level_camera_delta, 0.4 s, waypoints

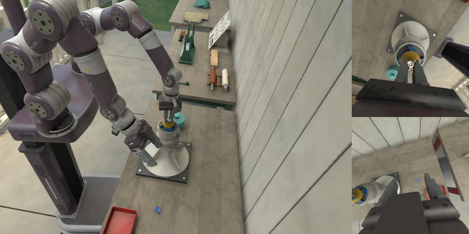R -23 626 494, 60 79 -13, -22 1 -98, 73. L 21 693 748, 0 100 0, -99 0 -13, 17. Base. Camera 988, 5 67 74, 100 -8 0

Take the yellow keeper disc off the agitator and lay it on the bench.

R500500500 L500498500500416499483 B500500500
